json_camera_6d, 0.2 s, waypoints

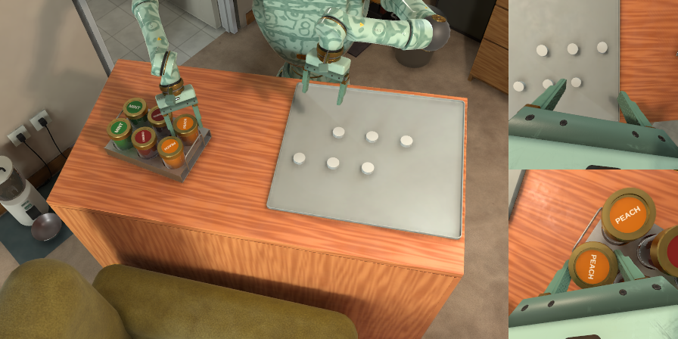R -204 -124 1552, 23 82 52, -93 34 -13, 74. L 191 -211 1446, -4 72 70, -87 -37 33, 95. Base. Camera 1297, -9 -54 -84
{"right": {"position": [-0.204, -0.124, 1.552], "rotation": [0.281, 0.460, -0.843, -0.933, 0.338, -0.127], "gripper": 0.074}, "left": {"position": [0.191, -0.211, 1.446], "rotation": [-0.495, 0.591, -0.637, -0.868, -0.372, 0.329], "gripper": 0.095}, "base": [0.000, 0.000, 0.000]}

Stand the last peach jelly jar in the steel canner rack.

{"right": {"position": [-0.204, -0.124, 1.553], "rotation": [0.281, 0.459, -0.843, -0.933, 0.338, -0.127], "gripper": 0.089}, "left": {"position": [0.191, -0.212, 1.446], "rotation": [-0.495, 0.591, -0.637, -0.868, -0.372, 0.329], "gripper": 0.095}, "base": [0.000, 0.000, 0.000]}
